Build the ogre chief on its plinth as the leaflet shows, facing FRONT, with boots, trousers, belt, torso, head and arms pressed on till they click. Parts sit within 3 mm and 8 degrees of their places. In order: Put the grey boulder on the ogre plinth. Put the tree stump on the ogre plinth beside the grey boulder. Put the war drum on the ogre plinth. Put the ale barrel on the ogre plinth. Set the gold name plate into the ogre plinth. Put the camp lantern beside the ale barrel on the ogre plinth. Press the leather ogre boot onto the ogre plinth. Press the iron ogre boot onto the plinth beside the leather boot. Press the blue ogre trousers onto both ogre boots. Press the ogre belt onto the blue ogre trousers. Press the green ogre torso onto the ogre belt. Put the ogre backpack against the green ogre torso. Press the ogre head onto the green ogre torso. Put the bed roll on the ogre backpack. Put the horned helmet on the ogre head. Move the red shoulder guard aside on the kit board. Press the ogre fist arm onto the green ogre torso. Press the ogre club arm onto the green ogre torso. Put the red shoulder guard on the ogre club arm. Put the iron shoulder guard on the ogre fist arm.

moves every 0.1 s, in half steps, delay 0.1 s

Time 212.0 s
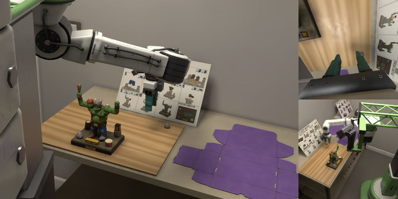C526 R515674589500600499535501593047e522596510

R576548535
R557548525
R538546516
R517538510
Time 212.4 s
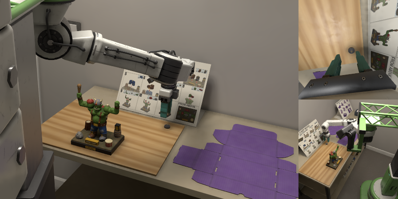C526 R531685596500600499535501593047e518601519

R504526505
R499512502
hold
hold
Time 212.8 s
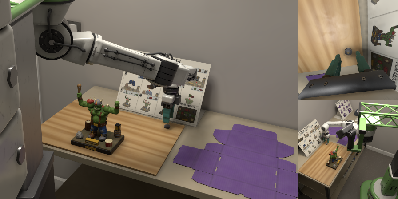C526 R533691597500600499535500594047e516604522

hold
hold
R500510500
R500522500501500502500
R498534501
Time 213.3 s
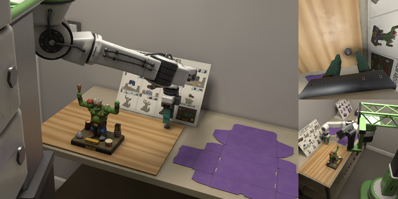C526 R533693597500600500535500594047e516604522

R500538500
R500532500
R500520500
R500508500
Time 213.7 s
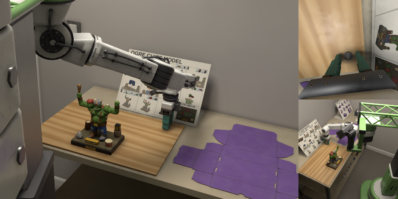C526 R533700597500600500535500594047e513608524

hold
hold
R500500500500500500496
hold
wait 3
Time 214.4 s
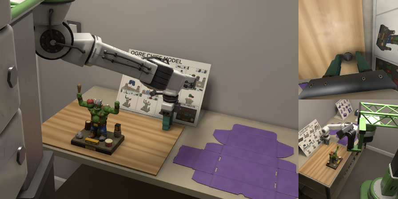C526 R533701597500600500535500593047e512609525

R500498500500500500496
hold
R500498500500500500496
hold
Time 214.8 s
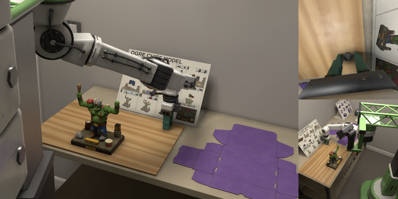C526 R533700597500600500535500594039e512609525

R498500499502500499496
hold
R500500500500500500496
hold
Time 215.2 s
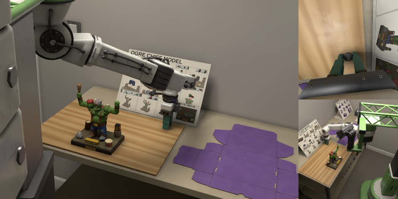C526 R533700597500600501535500594031e513609524

R500500500500500500496
hold
hold
Re497506497
Re492520494
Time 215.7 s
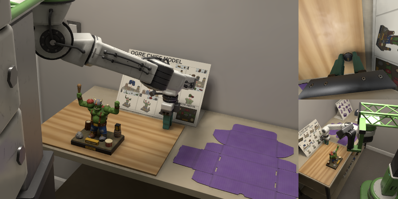C526 R533701597500600500535500594029e513609524

Re490526493
Re488528493
Re488526495
Re486526496
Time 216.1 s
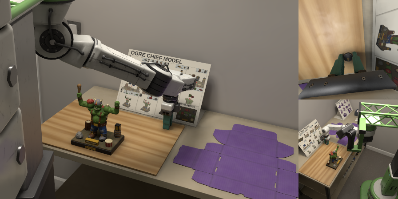C526 R533700597500600500535500593029e511614523

Re487524497
hold
hold
hold
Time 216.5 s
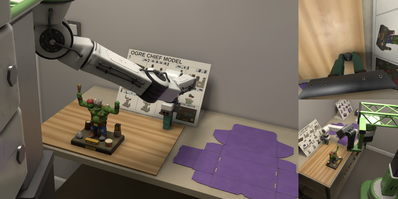C526 R533701597500600500536500593029e508618522

R500490500
R498478499
R487460491
R477448484
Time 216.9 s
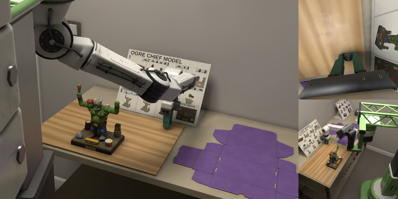C526 R533697597500600500535500594029e509617521

R466446476e517502456
R457450473e512506455
R452454470e511504457
R451454468e509502460
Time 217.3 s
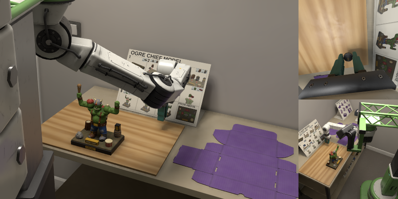C526 R525686592500600501535499594029e512618511

R451454468
R451454468
R451454468
R451454468
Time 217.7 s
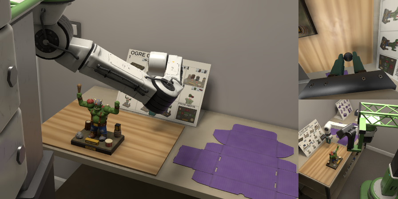C526 R515677585500600501535499594029e514618503

R452456470
R452456470
R450454469
R451454468e517472485
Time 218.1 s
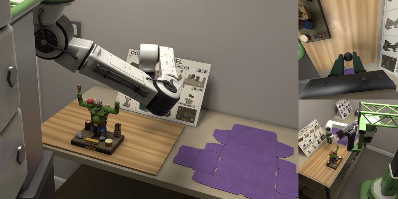C526 R504667579500600501535499594029e516617497

R452456470e528450488
R452456470e526450490
R451454468e523450493
R451454468e520452496
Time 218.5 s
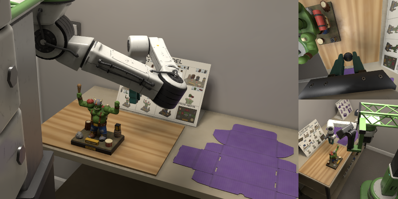C526 R494658572500600501535499594029e520609494

R452454470e521444500
R452456470e516452504
R451456468e509468504
R449458467e510466506
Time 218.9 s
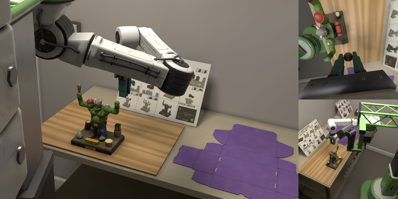C526 R483648565500600501535499594029e524598494

R447466467e512454511
R447480465
R454510471
R467538480
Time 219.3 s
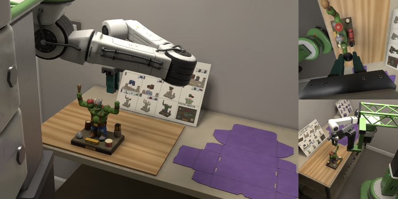C526 R473642559500600501535499594029e526591496

R485548490
R495542497
R500528500
R500516500
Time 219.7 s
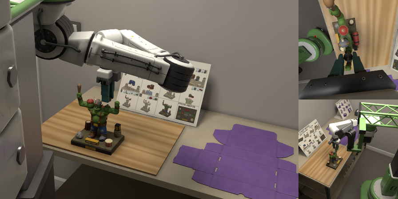C526 R469652556500600500535500594029e525596495

R500508500
R500504500
hold
hold
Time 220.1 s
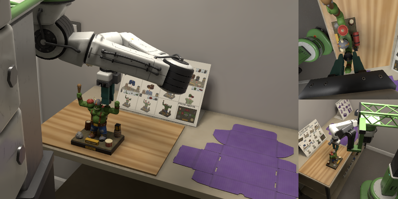C526 R469653557500600500535500594029e524598495

hold
R500504500500498500500
R500510500
R500514500
R500512500
R500512500
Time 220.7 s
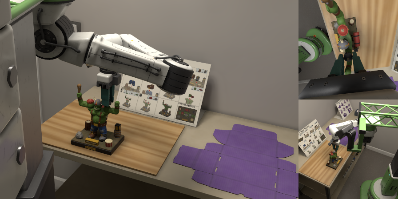C526 R469655557500600500535500594029e524598495

R500512500
R500508500
hold
hold
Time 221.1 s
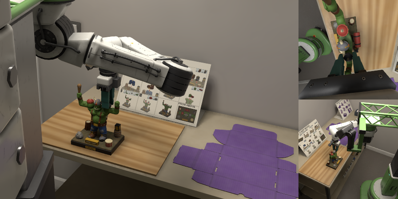C526 R469657557500600500535500594029e524599494

R500502500500500500513
hold
hold
hold
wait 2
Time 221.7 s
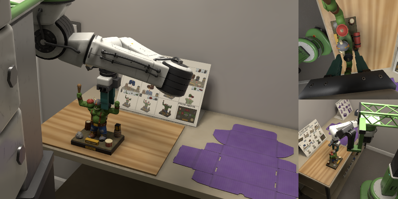C526 R469658557500600500535500594042e524599494

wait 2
R500488500500500500540e500500500
R500474500500500500540e501496502
R500456500500500500540
R500440500500500500540
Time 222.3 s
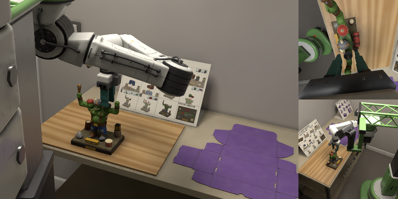C526 R469654557500600500535500594042e524599495

R499428498500500500540
R499426496500500500540
R494428487500500500536e511436509
R487430477e512426505
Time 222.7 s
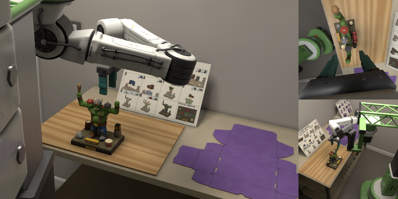C526 R469639556500600501535499594071e526591497

R482438468e508444498
R482452466e503466495
R487468470
R492480479
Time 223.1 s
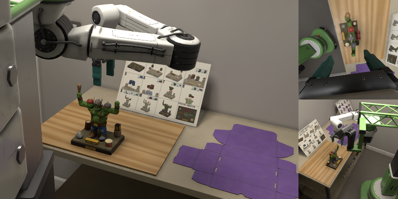C526 R466627550500600501535499594094e528579496

R495490489
hold
hold
hold
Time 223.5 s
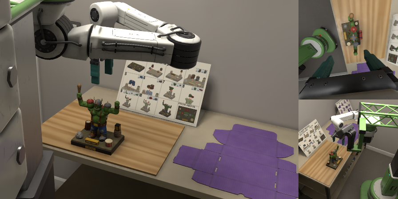C526 R465625548500600501535499594094e528577496

hold
hold
hold
hold
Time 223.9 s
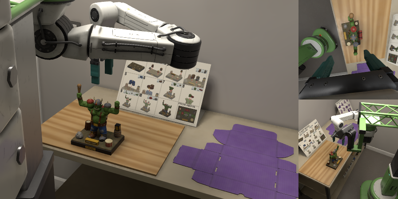C526 R465625548500600501535500594094e528577496

hold
hold
hold
hold
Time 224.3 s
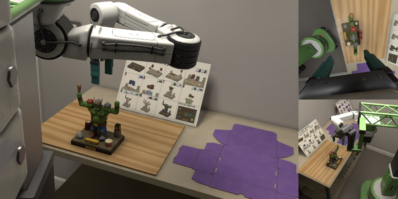C526 R465625548500600501535500594094e528577496

done
